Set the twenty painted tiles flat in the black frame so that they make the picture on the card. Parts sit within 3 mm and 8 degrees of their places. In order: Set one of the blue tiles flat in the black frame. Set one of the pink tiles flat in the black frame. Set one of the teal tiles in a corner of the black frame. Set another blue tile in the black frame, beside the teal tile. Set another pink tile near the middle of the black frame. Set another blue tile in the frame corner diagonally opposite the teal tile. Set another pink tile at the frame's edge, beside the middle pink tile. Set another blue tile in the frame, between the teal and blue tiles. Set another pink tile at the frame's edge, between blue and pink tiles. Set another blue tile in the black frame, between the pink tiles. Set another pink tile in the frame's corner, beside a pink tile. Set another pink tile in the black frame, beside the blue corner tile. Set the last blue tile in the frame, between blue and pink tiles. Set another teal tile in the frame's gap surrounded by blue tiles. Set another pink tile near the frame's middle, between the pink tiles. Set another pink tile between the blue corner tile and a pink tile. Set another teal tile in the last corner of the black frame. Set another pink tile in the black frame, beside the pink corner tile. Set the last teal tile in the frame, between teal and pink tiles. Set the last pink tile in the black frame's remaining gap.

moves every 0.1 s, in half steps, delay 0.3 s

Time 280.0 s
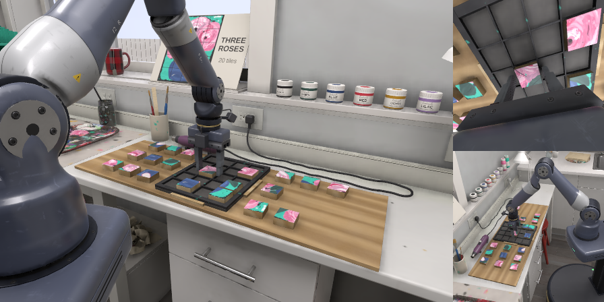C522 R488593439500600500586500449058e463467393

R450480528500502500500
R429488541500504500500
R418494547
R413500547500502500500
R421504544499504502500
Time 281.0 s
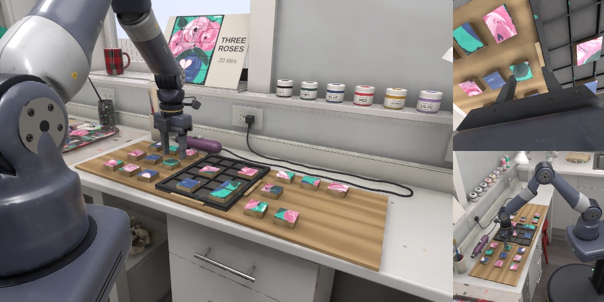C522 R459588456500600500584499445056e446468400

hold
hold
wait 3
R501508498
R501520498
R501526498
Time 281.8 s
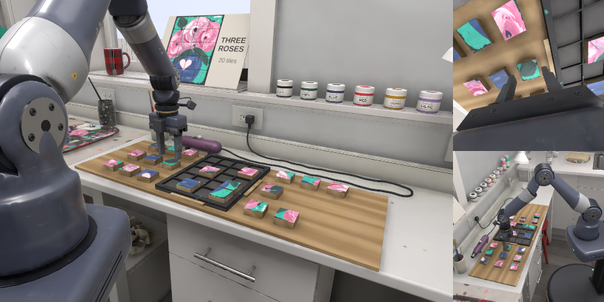C522 R457589457500600500584500445056e445468400

R501526498
R501518498
R501508498500500500460
R501500498500500500460
R501498498500500500460
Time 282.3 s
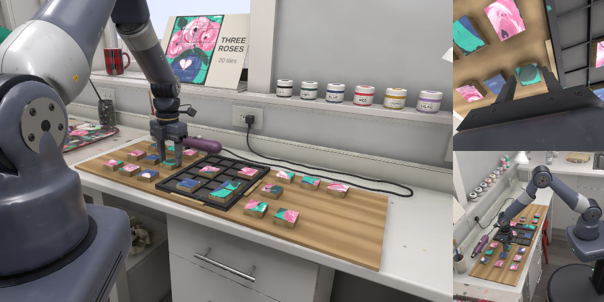C522 R457595457500600500584500445056e446472403

R501498498500500500460
R500498500500500500490
R500498500500500500490
R499496497500500500490
R499480497
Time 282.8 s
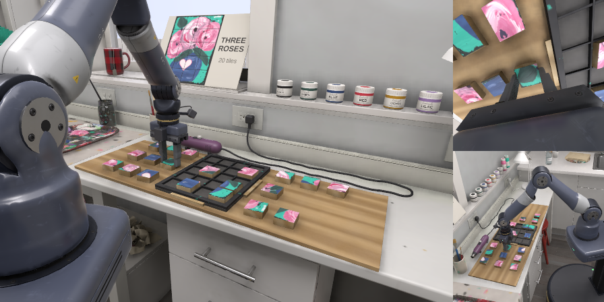C522 R457595457500600500584500445044e446472403

R503462499502504501500
R514458502502520501500
R530466507500540500500
R549476513499564502500
R563484515500582500500
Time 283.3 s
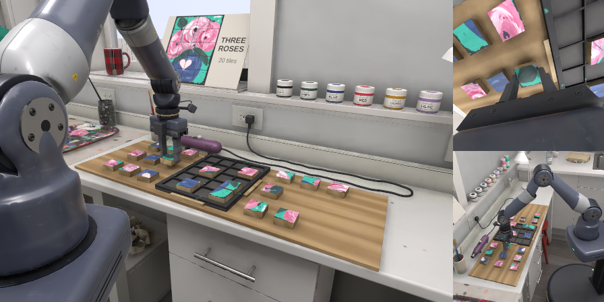C522 R458590457500600500582500443044e446470401

R569490517500590500500
R567496517500592500500
R569502517500592500500
R566506519500590500500
R556508516500578500500
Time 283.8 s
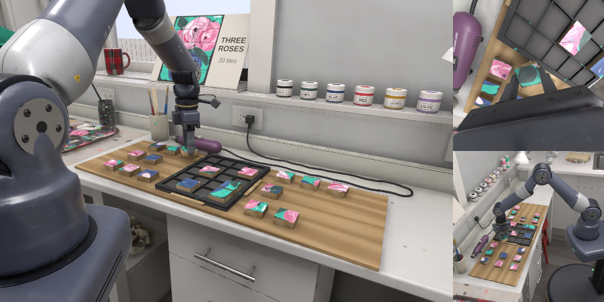C522 R473585462500600500525500403044e453470400

R545508511501562498500
R530506507501540498500
R516504503502522501500
R504508500
R501514498500502500500
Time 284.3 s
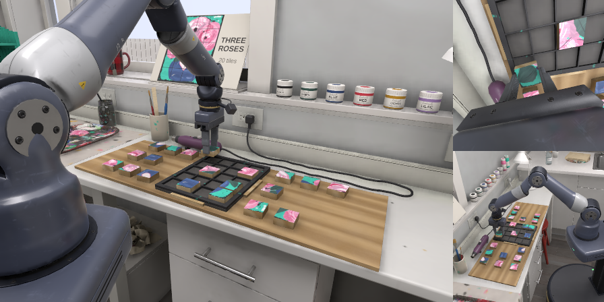C522 R489588466500600499453500412044e462479403

R499512497
R501508498
hold
hold
hold
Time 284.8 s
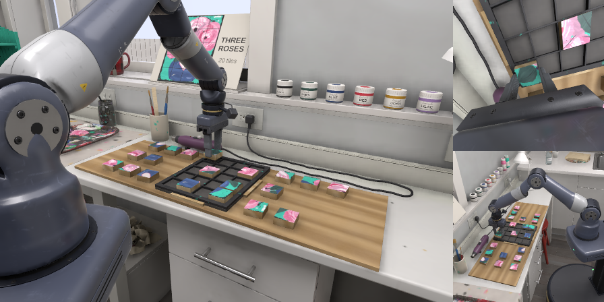C522 R490590466500600500449500414044e463481404

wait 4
R498500499
R500502500
R500506500
R501508498
R501510498
R501508498
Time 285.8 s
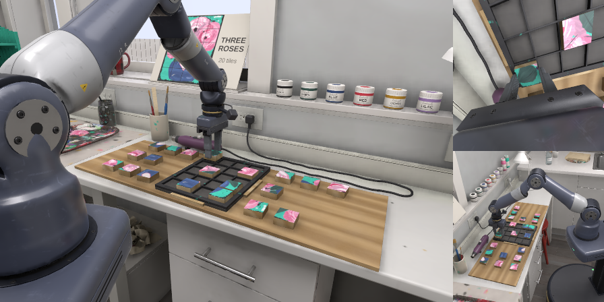C522 R490591467500600500449500414044e463482405

hold
hold
R498500499500500500514
R498500499500500500512
hold
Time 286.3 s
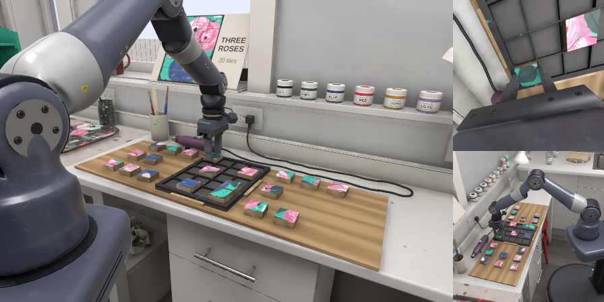C522 R490594467500600500449500414044e463483405

hold
R501494498
R501482498
R496470498501500498500
R482470507
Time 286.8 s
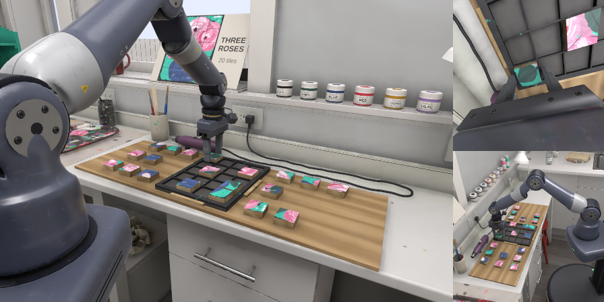C522 R490594467500600500449499414056e463483405

R463476519500496500500
R442484531500494500500
R428490538502494501500
R430500534500494500500
R444508528500494500500
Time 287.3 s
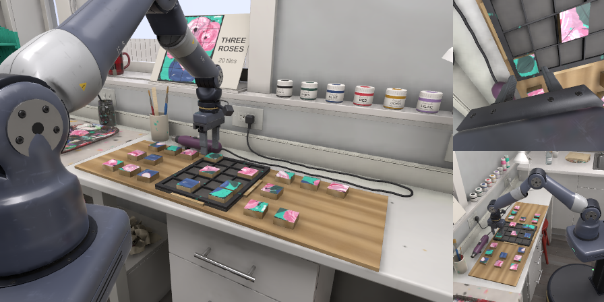C522 R484588470500600500451500413056e458480405

R464508517
R483504510
R494500504
R498500499
R499500497500498500500
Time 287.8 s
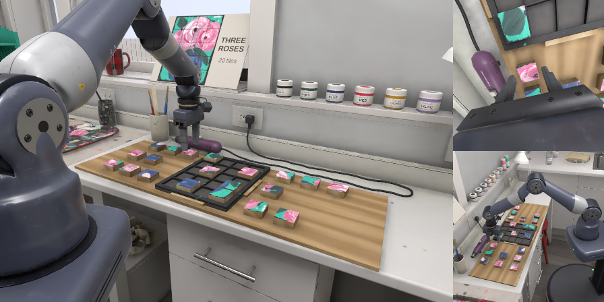C522 R470588478501600500455500411056e452483409

hold
hold
R501498498
hold
hold
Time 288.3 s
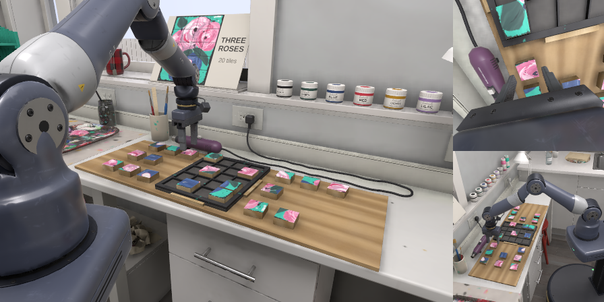C522 R469589478500600500456500410056e451483410

hold
R503510499
R503520497
R502526496
R501524498
R500516500
R500508500502502501460
R501502498502502501460
R501498498500500500460
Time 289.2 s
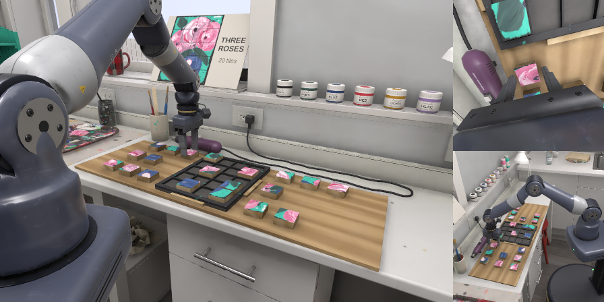C522 R470594478500600500456500410056e452486411

R499498497500500500490
R499496497500500500490
R501478498500500500490
R501462498500496500500
R501458492500482500500
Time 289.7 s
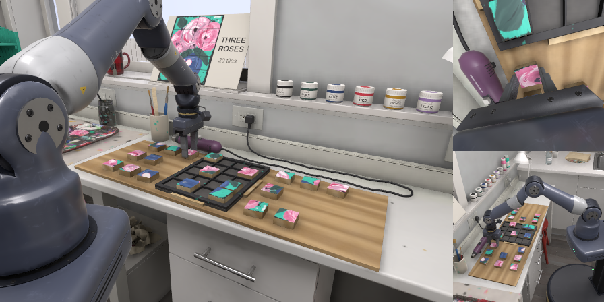C522 R470595478500600500455500411044e452487411

R503464484500462500500
R504476476500440500500
R507484470500424500500
R508490466498416499500
R508496466498414499500
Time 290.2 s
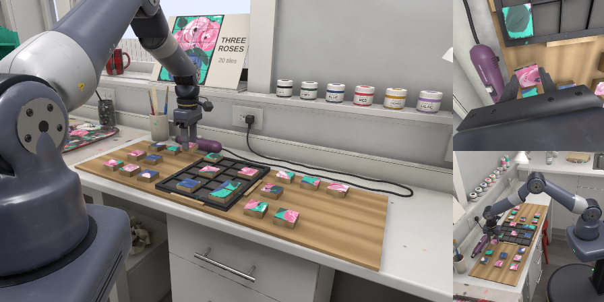C522 R470587476500600501475501403044e452479407

R508498468500414500500
R508498466500414500500
R508498466501414498500
R507498466501414498500
R507498466500414500500
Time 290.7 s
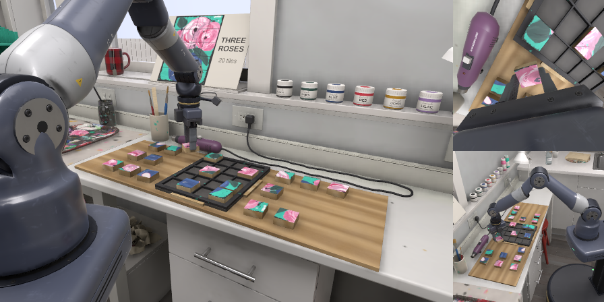C522 R472585468500600500545500411044e453475404

R508500466498414499500
R508500466498414499500
R508500468500414500500
R508502468500414500500
R506504468501414498500
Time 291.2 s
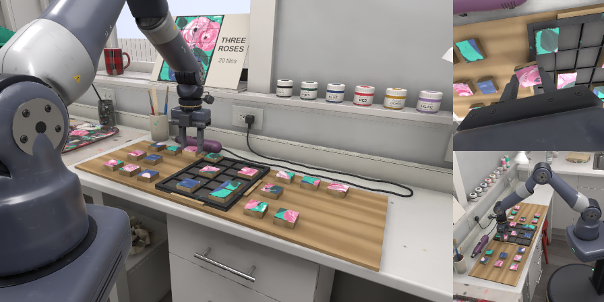C522 R474585458500600500598500480044e454469399

R508504466501414498500
R508506466500416500500
R506506472500426500500
R503504477500442500500
R503502484500462500500
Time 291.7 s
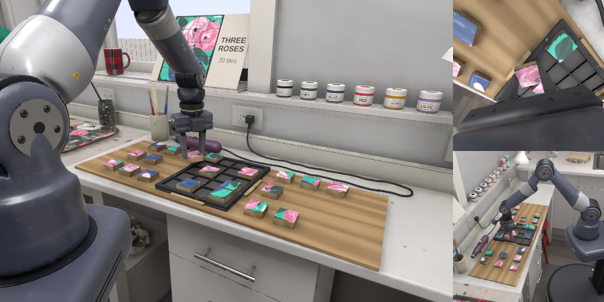C522 R476587450500600500581500559044e456466395

R502502490500480500500
R502508496501492498500
R501514498
R500514500
R500508500
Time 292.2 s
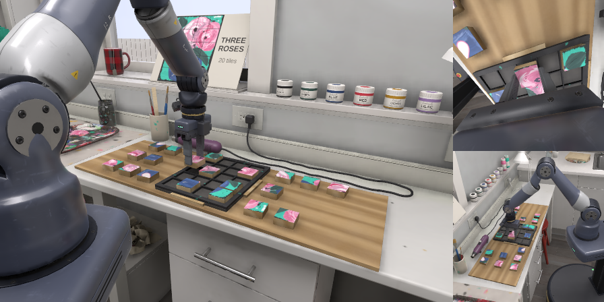C522 R477588445499600500552500585044e456465394

hold
R499500497
hold
hold
hold
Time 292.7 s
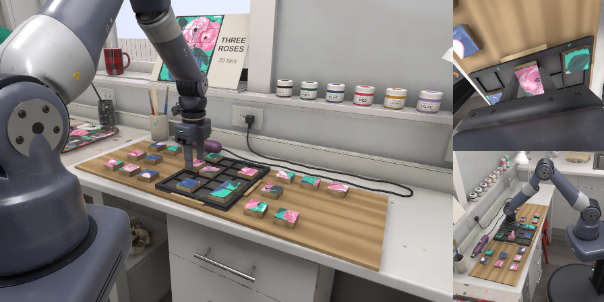C522 R477591445500600500551500586044e457466395

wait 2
R503500499500498500500
R503502499
R500506500
R500508500
R501510498
R501508498
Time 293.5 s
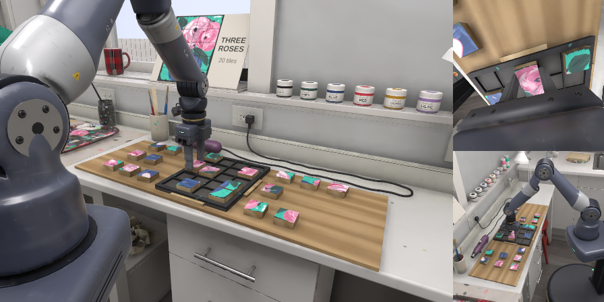C522 R477591445500600500550500586044e457467395

hold
hold
R500500500500500500514
R500500500500500500512
hold
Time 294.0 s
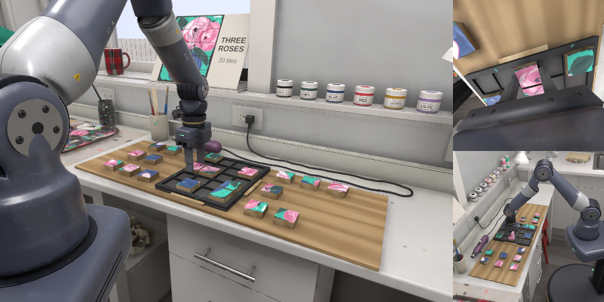C522 R477593445500600500550500586044e458468396

hold
R499496497
R499484497
R496470500
R480470511500498500500
R457478523
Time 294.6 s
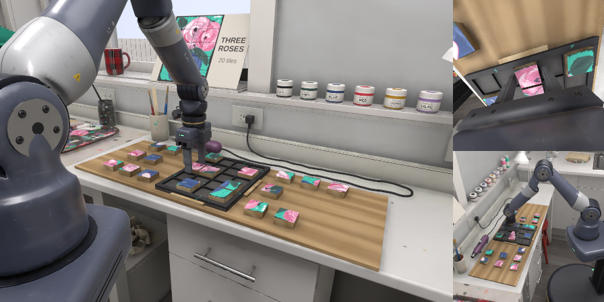C522 R477593445500600500550500586056e457468397

R429484541500496500500
R409490552500494500500
R399496554499494502500
R405500552499494502500
R416506546502494501500
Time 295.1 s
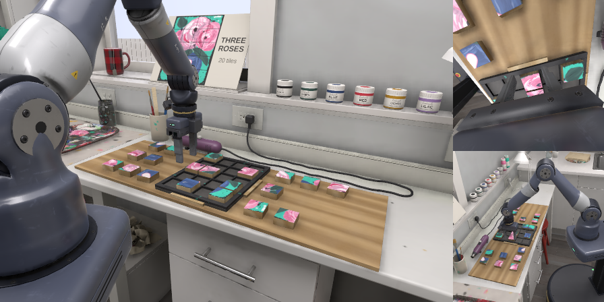C522 R468587451500600500549500587056e451466396

R431508537502494501500
R457506523
R479504513
R491502505
hold
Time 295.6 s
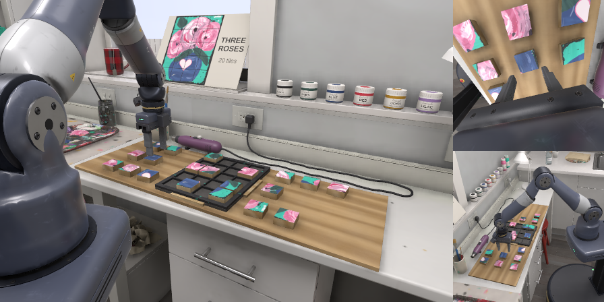C522 R444588465500600500544500590056e438471403

hold
hold
hold
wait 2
R502498496
R503498497
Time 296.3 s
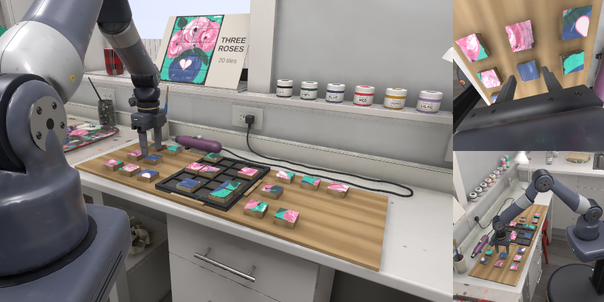C522 R441589467500600500543500590056e437472405

hold
R501498498
hold
R499500497
R501510498
R503522499
R502526501
R500526500
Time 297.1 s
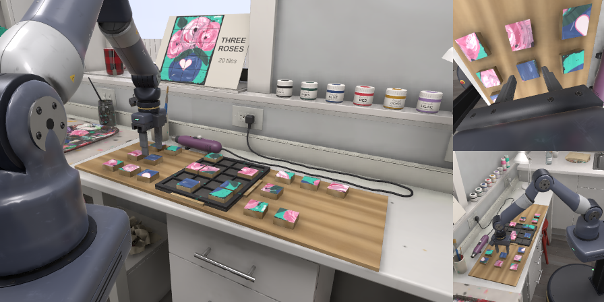C522 R441589466500600500543500590056e437472404

R501516498
R501506498500500500460
R501502498500500500460
R499500497500500500460
R501498498500500500490
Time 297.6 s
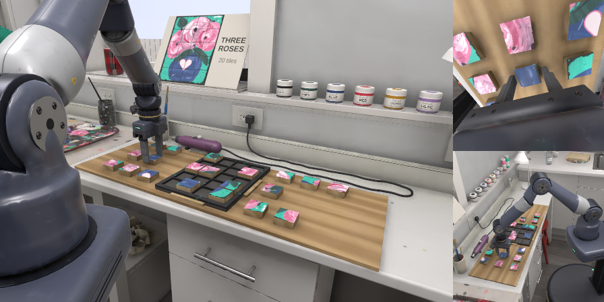C522 R442595467500600500543500590056e437476407

R501496498500500500490
R501480498500500500490
R502462496500502500500
R508456486502518501500
R520464474500540500500
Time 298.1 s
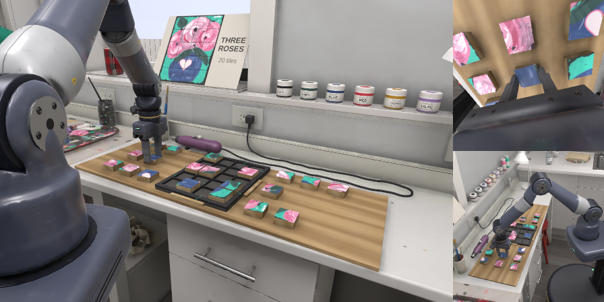C522 R442595467500600500543500590044e437475407

R532474462500564500500
R540484450500580500500
R544490445500588500500
R544496445499590502500
R544498445499590502500
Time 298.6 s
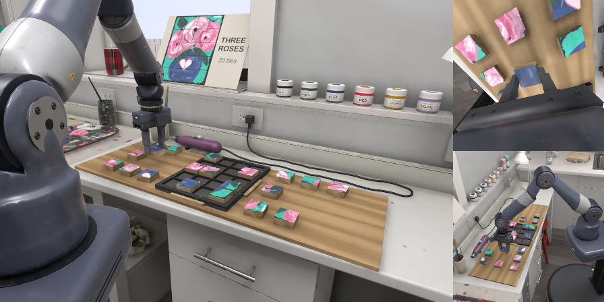C522 R447586460500600500574500568044e440466399

R544498445500590500500
R542498444500590500500
R542498444500590500500
R544500445500590500500
R543500447500588500500
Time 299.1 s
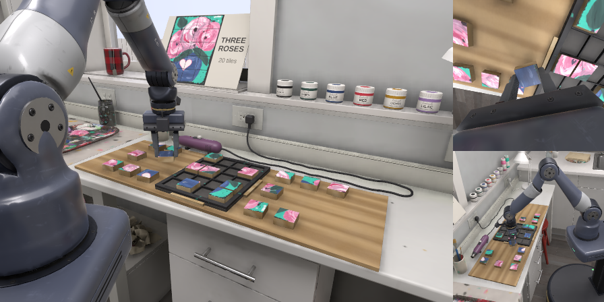C522 R459585445500600500599500489044e447460392

R544500445499592502500
R544502445499592502500
R544504445498590499500
R543504447498588499500
R543504447500590500500
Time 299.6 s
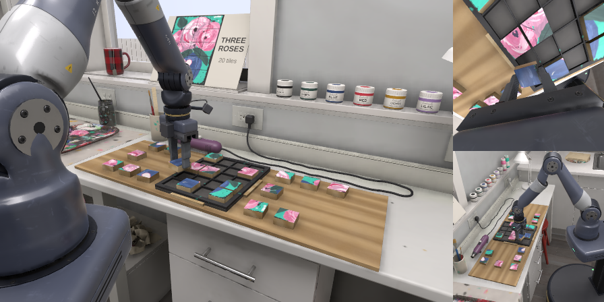C522 R469585432500600500562501422044e452457386

R542506444500588500500
R536506453500576500500
R530504463500560500500
R520502476500540500500
R510502487501522498500
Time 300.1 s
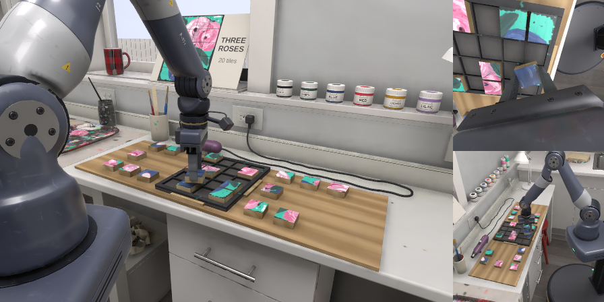C522 R481587417500600500481500402044e460455380

R502508495
R501514498
R500514500
R498510499
R498504499
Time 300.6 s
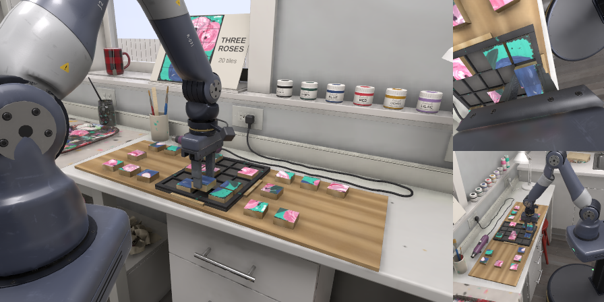C522 R486588411500600500449500414044e463455378

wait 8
R500500500
hold
hold
hold
hold
hold
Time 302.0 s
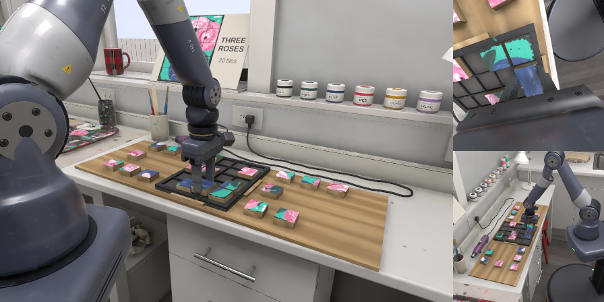C522 R486591411500600500450500414044e464456379

hold
R500500500500502500500
R500502500
R500506500
R500510500
R501510498
R501510498
hold
R500500500
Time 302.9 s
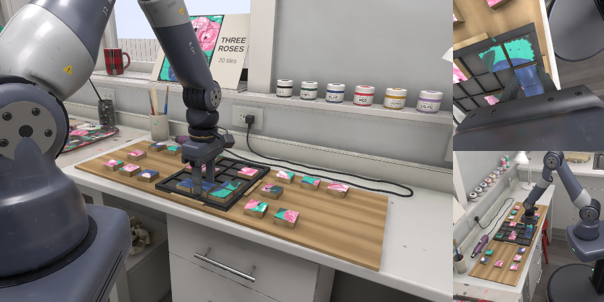C522 R486592411500600500449500414044e465457380

hold
hold
R500500500500500500514
R500500500500500500512
hold
hold
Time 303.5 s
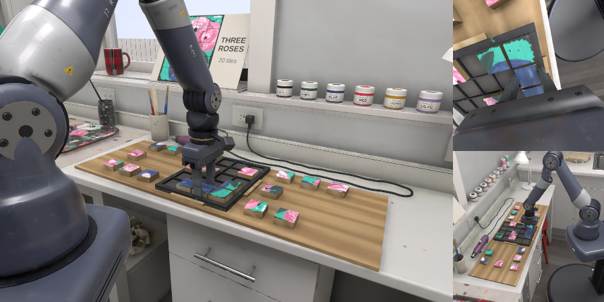C522 R486593411500600500449500414044e465458381

R498490499
R498476499
R510470491
R531476479
R557482466
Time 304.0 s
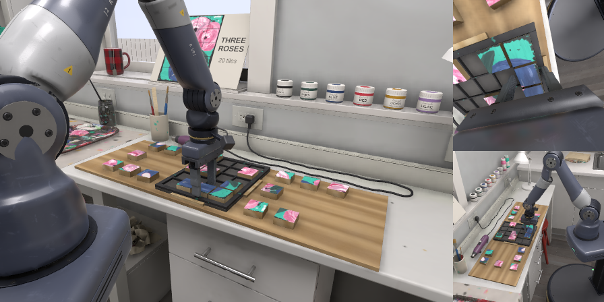C522 R486591412500600500449500414056e464457380

R582488453500498500500
R595492444
R599496441498496499500
R598500443
R599504441
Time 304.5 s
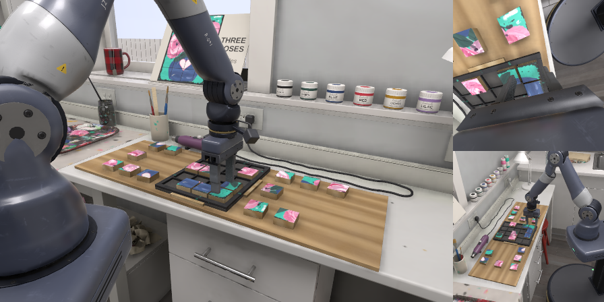C522 R503587401500600501450500414056e472455371

R589508448500498500500
R575510455
R554506467499498497500
R532504482499498497500
R515502491
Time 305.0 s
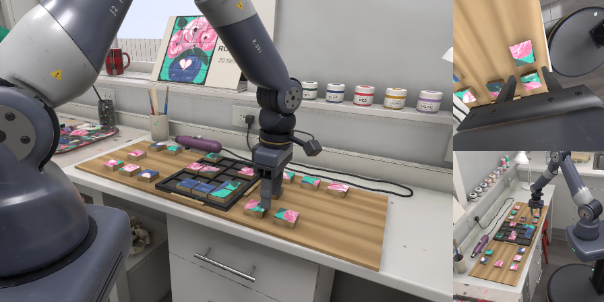C522 R526588388499600500452500412056e483459364

hold
hold
hold
hold
hold
R497510501
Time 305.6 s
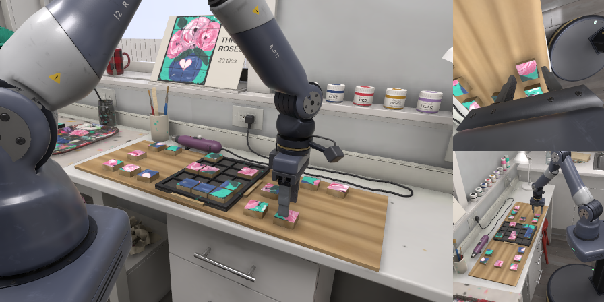C522 R532589384500600500452500412056e488461361

R497522501
R498528499
R500526500
R498518499
R498508499500498500460
R498502499500498500460
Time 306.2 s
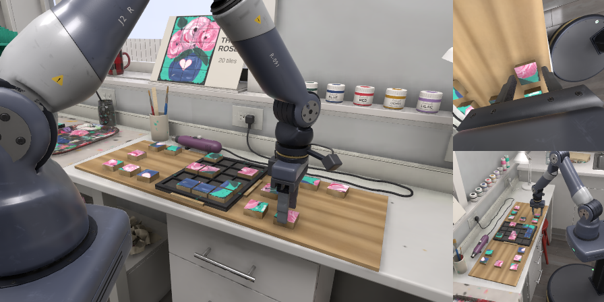C522 R532594384500600500452500412056e490464362

R500500500500500500460
R500500500500500500460
R500496500500500500490
R498480499500500500490
R497462503500498500490
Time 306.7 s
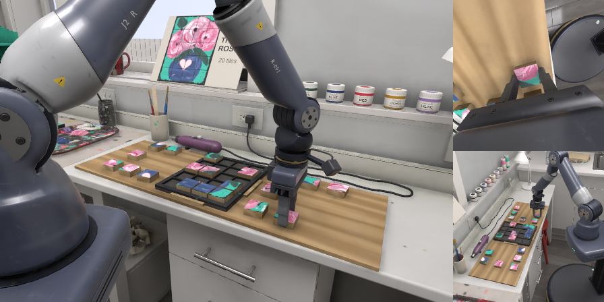C522 R532595384500600500453500412044e491465363

R487460518500482500500
R477466538500460500500
R463474563500434500500
R455484581500416500500
R451492590500408500500
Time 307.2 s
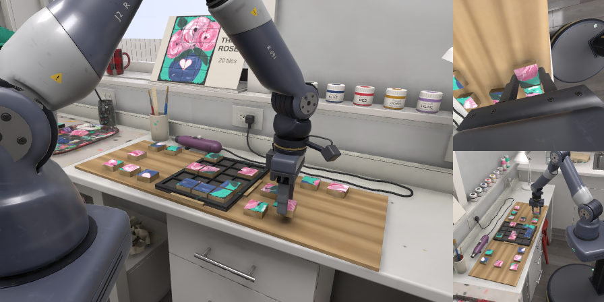C522 R530589387500600500462500407044e487462363

R449496589500408500500
R449502589500408500500
R452506584502412501500
R459508573502422501500
R465508559500438500500
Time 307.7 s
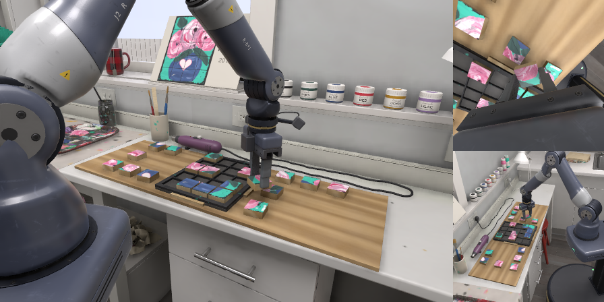C522 R517586412500600499550499413044e477461376

R477506536500460500500
R489504519502478501500
R495510506502492501500
R499516502
R501514498
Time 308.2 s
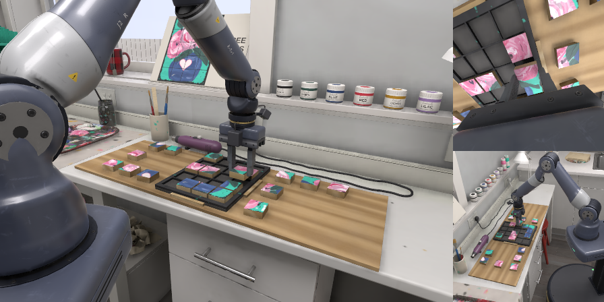C522 R509588426500600500585500448044e474465383

R501506498
R499502497
hold
hold
hold
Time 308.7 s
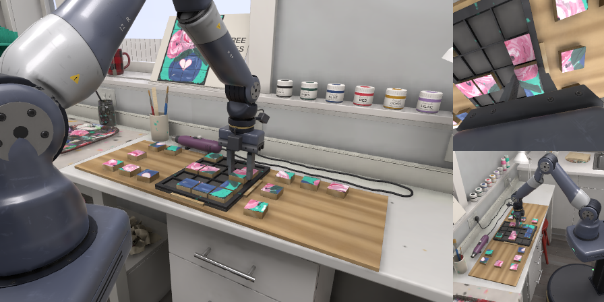C522 R509591427500600500586500449044e475467385

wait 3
R500500500
R500504500
R500508500
R500510500
R498510499
R498508499
hold
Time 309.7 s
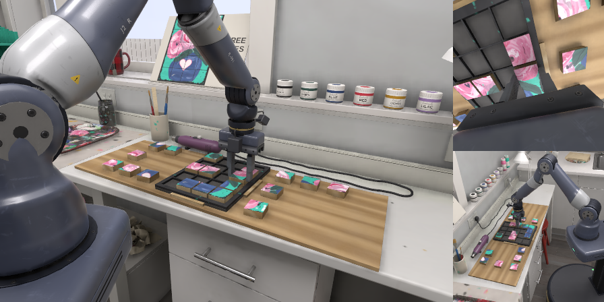C522 R509592427500600500586500449044e475467385

hold
R501500498500498500514
R501500498500498500512
hold
hold
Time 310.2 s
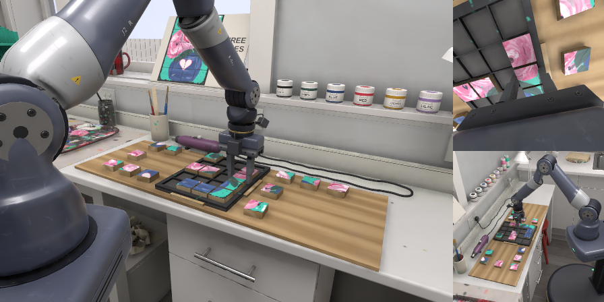C522 R509594427500600500586500449044e476468386

R498496499
R498482499
R503470497
R517470490
R534476478500502500500
